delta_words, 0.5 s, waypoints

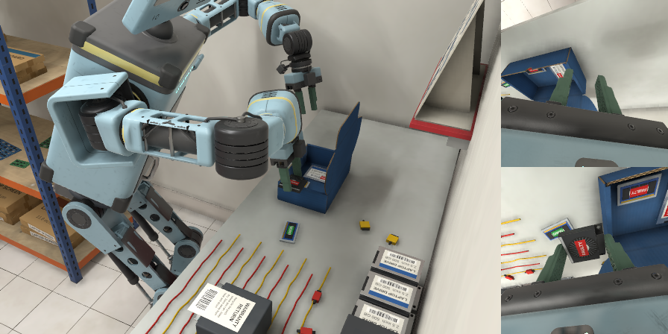R 106 686 935, 18 98 -10, 46 0 89, 59. L 181 649 1269, 19 94 -28, 84 -1 54, 36. Base. Camera 806, 0 57 82, 100 1 0

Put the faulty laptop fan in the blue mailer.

R right 65 down 36 away 82 tipaway 0 close 6 L right 0 B500500500
